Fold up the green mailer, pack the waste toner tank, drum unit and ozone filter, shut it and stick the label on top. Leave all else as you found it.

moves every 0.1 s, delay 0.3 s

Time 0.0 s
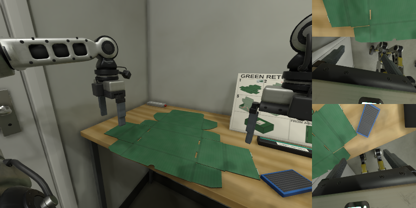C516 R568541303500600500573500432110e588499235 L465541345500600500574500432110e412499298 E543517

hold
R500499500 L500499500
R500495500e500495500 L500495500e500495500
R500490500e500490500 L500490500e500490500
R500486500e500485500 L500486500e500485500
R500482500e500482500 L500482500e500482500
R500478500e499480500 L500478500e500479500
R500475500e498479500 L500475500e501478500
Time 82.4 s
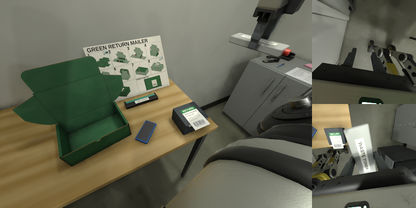C545 R581534352512599508580486558056e609494286 L411640208499600500580500560044e395536157 E464545

R500500500
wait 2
R489525502500492500500 L498478516500510500506
R478552504500484500500 L496456532500521500500
R474561505500481500500 L496449538499524500500
R473558504500481500500 L496449538499525500500
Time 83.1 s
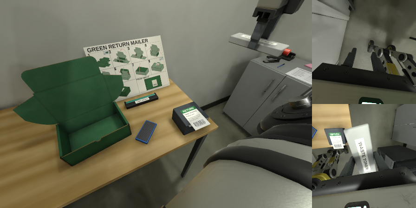C545 R581534352512599508580486558056e609494286 L411640208499600500580500560044e395536157 E464545

R466553501500480500500 L496449538500525500500
R458548499500479501500 L496450538500525500500
R450538497500479501500 L496451540499525499500
R444527494500480500500 L496453543500525499500
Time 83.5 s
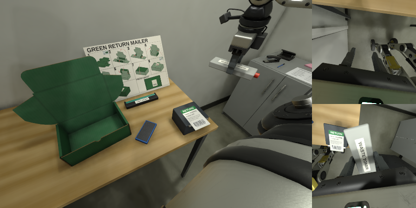C545 R570559354510599511562486578056e611503292 L409619224499600500595501530050e394535159 E464545

R441516492500482500500 L496458545502524499500
R441508491500484501500e469570540 L496462546503523498500e489502543
R440505490500484501500e456565538 L496465549504523497500e492498546
R436504490500483500500e447548536 L495467553505524497500
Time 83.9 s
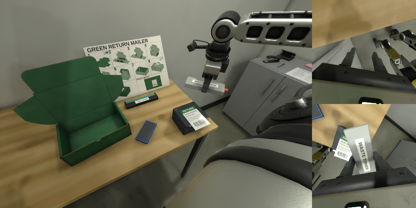C545 R549577352506599513534486593056e607518307 L407597241500600500600500492050e388538172 E464545

R434504489500483500500e444525533 L495468555506524497500
R434503489500483501500e446505529 L495468555506524497500
R436503488500483501500e447493525 L496469555505524497500
R436503488500482501500e446493520 L496470556505524497500
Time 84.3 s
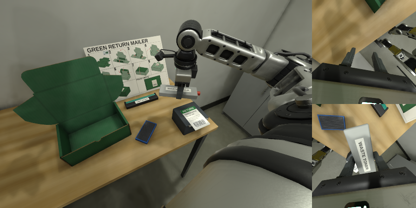C545 R522580347502599514509486599056e588545323 L405581263505600505590498457050e384539191 E464545

R435504488500482501500e445493515 L492475557505521497500
R436505488500483501500e444496509 L487481557505516498500
R443507489499485501500e449501503 L483491552503509499500
R451509489499488501500e456504499 L481500545502503500500
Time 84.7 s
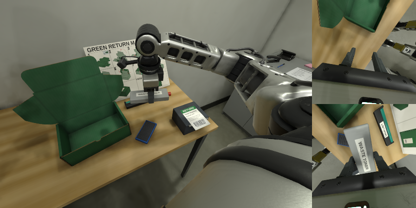C545 R493581342498599514483486597056e563545335 L402567288514599509568498427050e386535215 E464545

R454511489500490501500e459504496 L482504539
R449516486500491501500 L488503523
R444521483499491501500
R443525480499491501500
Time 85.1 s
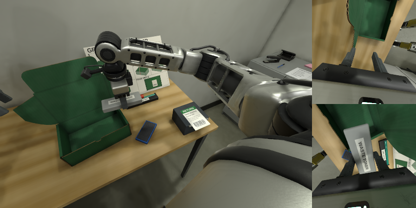C545 R467584337495599513461486591056e540545336 L396562311519598511555499417050e394529236 E464545

R447525481500492501500
R468516488 L499501500500500501500
R490506496
hold
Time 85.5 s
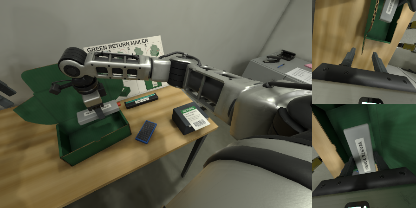C545 R444592329494599512448486584056e519547330 L393563317518598512556500417050e399527242 E464545

hold
L500500500
hold
hold
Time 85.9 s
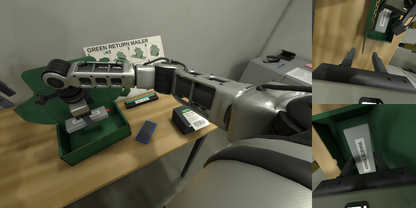C545 R435597326492599512445486582056e511549326 L392563317517598512556500417050e398527242 E464545

hold
L499500500
hold
hold
hold
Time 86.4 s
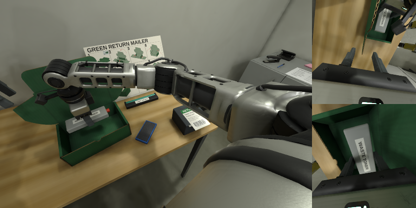C545 R435597326492599512445486582056e511549326 L392563317517598512556500417050e398527242 E464545

R498518503500499500500
R497538505500498500500
R496546505
R496542506
R498531504
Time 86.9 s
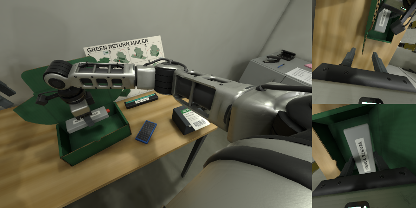C545 R435600327492599512445486582056e511550326 L392563317517598512556500417050e398527242 E464545

R499519502
R499509501
hold
L500500500
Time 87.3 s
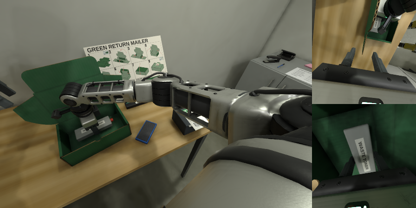C545 R434618329492599511444486582056e510557322 L392563317517598512556500417050e399527242 E464545

hold
R500501500500500500510
R500501500500500500507
hold
R500500500
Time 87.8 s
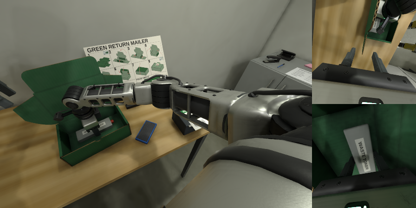C545 R433620329492599511444486582056e510558321 L392563317517598512556500417050e398527242 E464545

R500496500
R502480498e503489507
R503463496
R504452495
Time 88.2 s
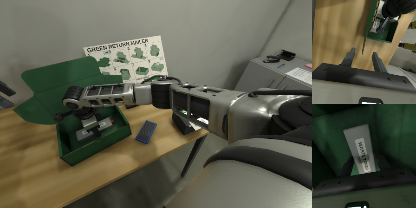C545 R433620329492599511444486582063e510558321 L392563317517598512556500417050e398527242 E464545

R508452496
R529470506
R551492517499501499500
R562503523498502499500
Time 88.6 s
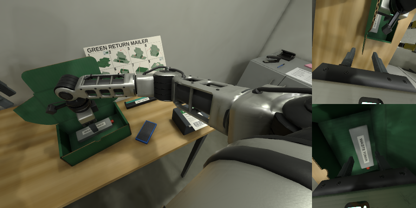C545 R435606328492599512444486581063e511552325 L392563317517598512556500417050e398527242 E464545

R563503524498502499500e561500514
R561502527498502498500e559496509
R558500532497503498500e554494504
R551502540496504498500e543492501
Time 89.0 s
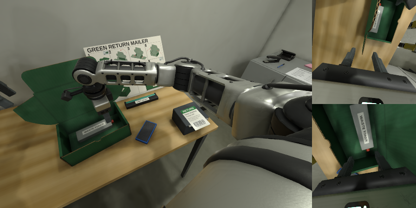C545 R453599334492599511445487582063e529551333 L392563317517598512556500417050e398527242 E464545

R543505547496504497500
R531510554496505497500
R520517557496505498500
R509523553497504498500
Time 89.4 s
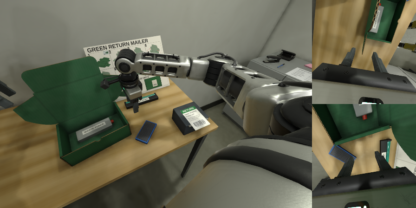C545 R478599349495600507449491585063e552548335 L392563317517598512556500417050e398527242 E464545

R501527546498503498500
R498522532499502499500
R499511515
hold
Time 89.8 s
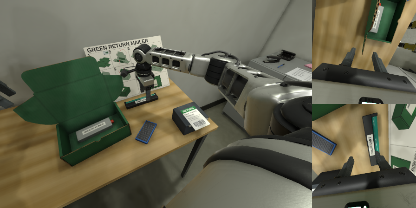C545 R488606372499600501454499589063e551548336 L392563317517598512556500417050e398527242 E464545

hold
hold
hold
R500509499500500499509
